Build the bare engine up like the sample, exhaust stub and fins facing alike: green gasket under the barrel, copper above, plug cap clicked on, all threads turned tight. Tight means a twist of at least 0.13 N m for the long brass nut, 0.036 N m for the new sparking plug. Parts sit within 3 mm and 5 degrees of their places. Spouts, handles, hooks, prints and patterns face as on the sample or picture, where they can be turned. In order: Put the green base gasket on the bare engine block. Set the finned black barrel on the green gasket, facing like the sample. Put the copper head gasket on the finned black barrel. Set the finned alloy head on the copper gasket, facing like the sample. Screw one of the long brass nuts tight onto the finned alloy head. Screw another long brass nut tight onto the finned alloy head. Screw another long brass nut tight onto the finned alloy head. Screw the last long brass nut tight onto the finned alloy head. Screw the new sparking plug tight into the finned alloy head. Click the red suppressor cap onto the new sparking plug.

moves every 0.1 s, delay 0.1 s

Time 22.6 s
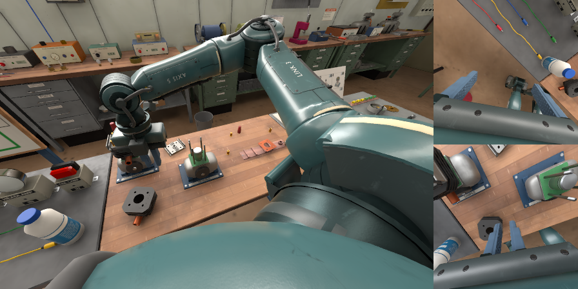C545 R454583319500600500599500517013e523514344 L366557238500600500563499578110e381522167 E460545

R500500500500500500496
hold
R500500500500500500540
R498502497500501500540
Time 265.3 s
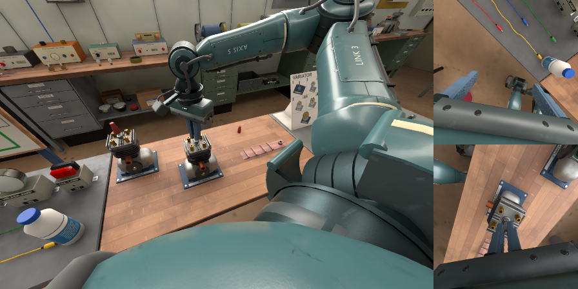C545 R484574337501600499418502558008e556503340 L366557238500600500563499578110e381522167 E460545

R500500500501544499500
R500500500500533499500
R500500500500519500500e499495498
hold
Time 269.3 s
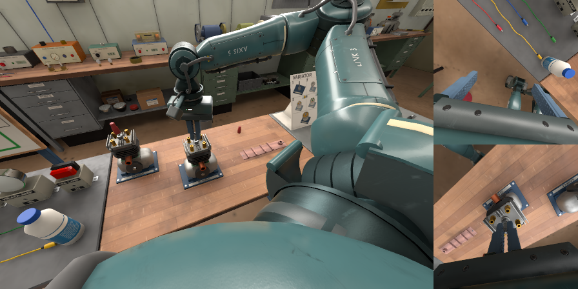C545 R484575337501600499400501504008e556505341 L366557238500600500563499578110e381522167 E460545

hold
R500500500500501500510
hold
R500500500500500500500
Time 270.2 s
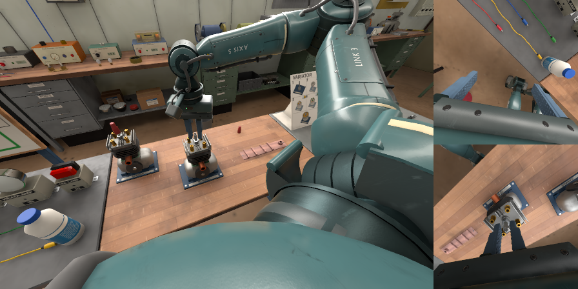C545 R484573337501600499400501505018e557505341 L366557238500600500563499578110e381522167 E460545

R502467502500494500503
R510475513500490500500
R520492525500488500500
R526509535500487500500
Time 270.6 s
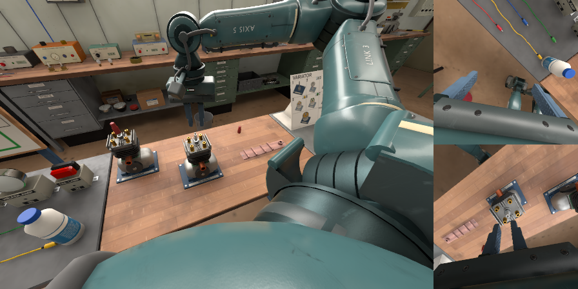C545 R486563341501600499400501494021e560503340 L366557238500600500563499578110e381522167 E460545

R527521537500488500500e524517498
R528526538501488500500
R529527538501488500504
R528526538500488500500
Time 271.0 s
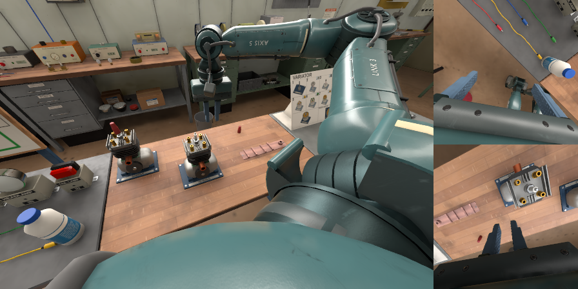C545 R498571356501600500403501477022e569511339 L366557238500600500563499578110e381522167 E460545

R528527538500489500500
R528526538501489500500
R528526538501488500500
R528526538501488500500
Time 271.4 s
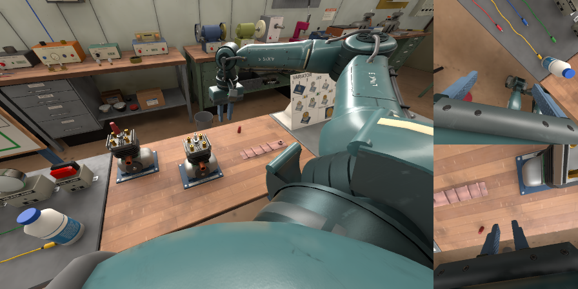C545 R510582371501600499408500461025e576519338 L366557238500600500563499578110e381522167 E460545

R529527538501488500503e505516500
R528526538501488500500
R527525537501489500500
R524524533501490500500
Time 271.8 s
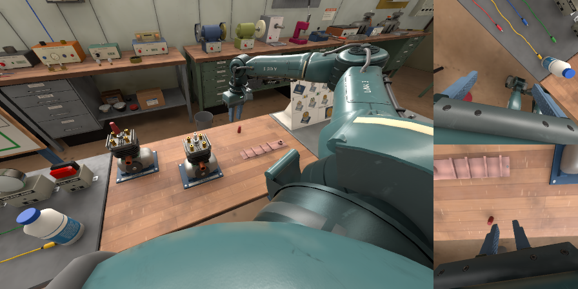C545 R522593387501600500416500446028e577524338 L366557238500600500563499578110e381522167 E460545

R520523528501491500500
R512520517500493500500
R504515507500495500500
R500508501
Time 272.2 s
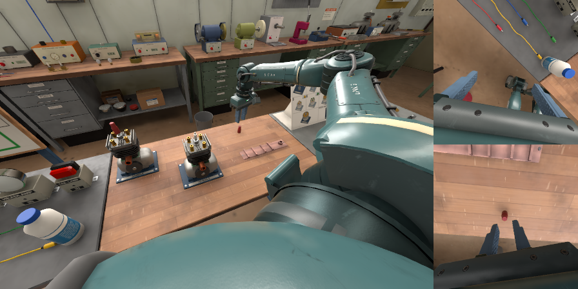C545 R530602396501600499423500437028e575527340 L366557238500600500563499578110e381522167 E460545

hold
hold
hold
R501502500500507501500
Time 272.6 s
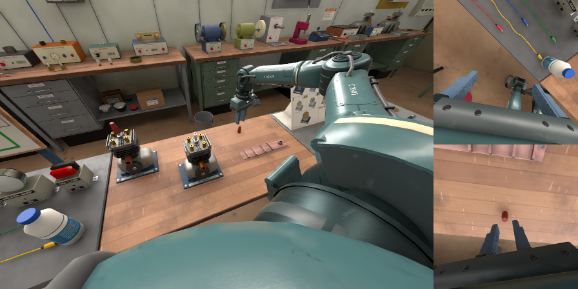C545 R530604397501600500423500436028e574528340 L366557238500600500563499578110e381522167 E460545

R501504500500516501500
R501507500500528500500
R501510500500538500500
R501514500500540501500e499500500
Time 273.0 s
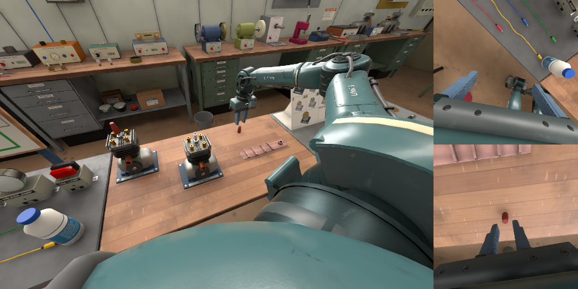C545 R530606397500600500408500461028e574529340 L366557238500600500563499578110e381522167 E460545

R501516500500535501500e498502501
R500515500499526500500e498507501
R500512499499516500500
R500506500500508500500
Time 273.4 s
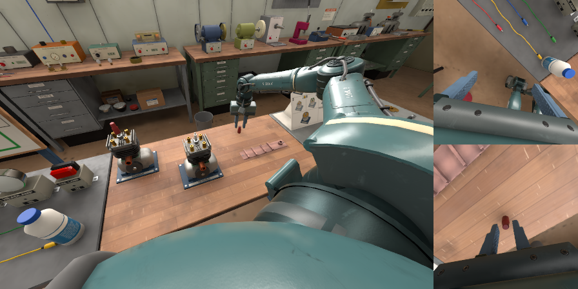C545 R530612396500600500400500505028e573531341 L366557238500600500563499578110e381522167 E460545

hold
hold
R500500500
R500500500500499500472
hold
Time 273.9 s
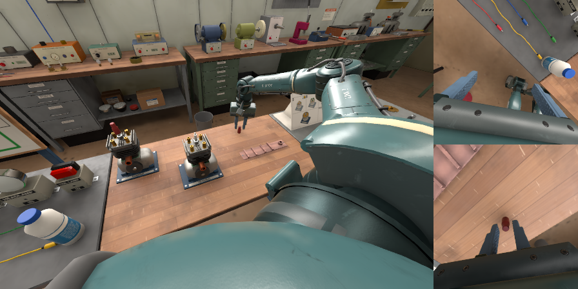C545 R530613397500600500400500509028e573531341 L366557238500600500563499578110e381522167 E460545

R500500500500500500500
hold
hold
hold
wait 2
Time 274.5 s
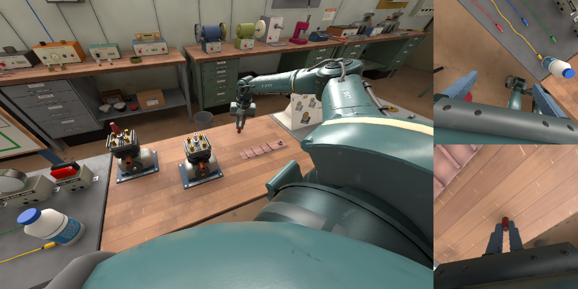C545 R530613397500600500400500509013e573531341 L366557238500600500563499578110e381522167 E460545

R500494500
R500487499
R499474498
R497465495
R489462485
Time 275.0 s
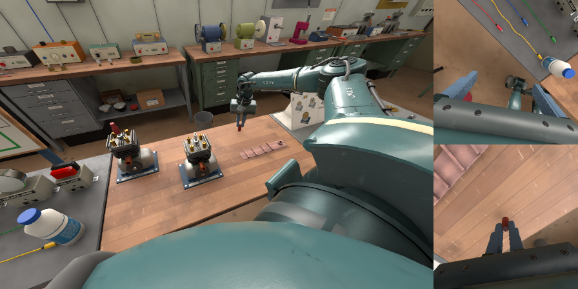C545 R530608396500600500400500509013e575530340 L366557238500600500563499578110e381522167 E460545

R480465473
R475469465
R473471464499500499500
R472472463
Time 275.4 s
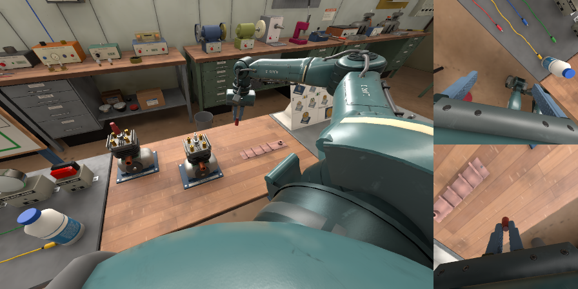C545 R523593387500600501400500509013e579527338 L366557238500600500563499578110e381522167 E460545

R471473463e496490501
R472473463e493488502
R472473463e490486503
R472472463499500500500
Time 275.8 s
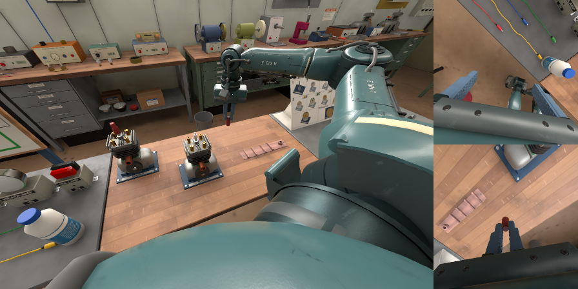C545 R511581372501600501400500509013e577523338 L366557238500600500563500578110e381522167 E460545

R473473463
R473473463
R472473463
R472472463
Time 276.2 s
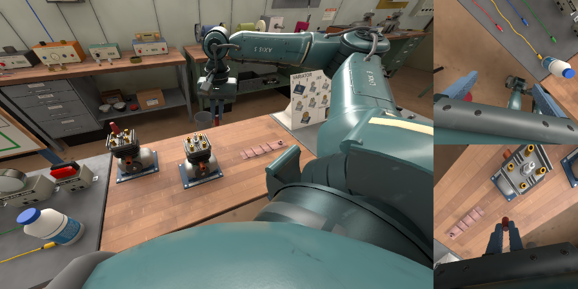C545 R499569357501600500400500509013e572517340 L366557238500600500563500578110e381522167 E460545

R472473464499500500500e475478503
R474476466e475477501
R478482471
R487495482
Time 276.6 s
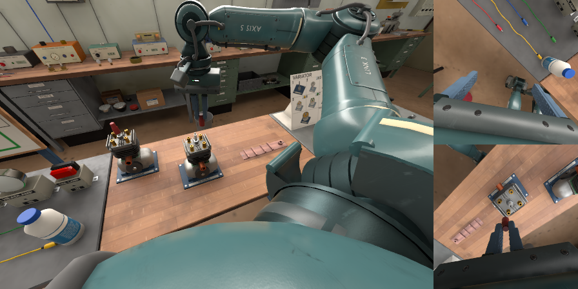C545 R488558342501600500400501509013e562509341 L366557238500600500563499578110e381522167 E460545

R495506493499500500500
R499508500
R500504501
hold
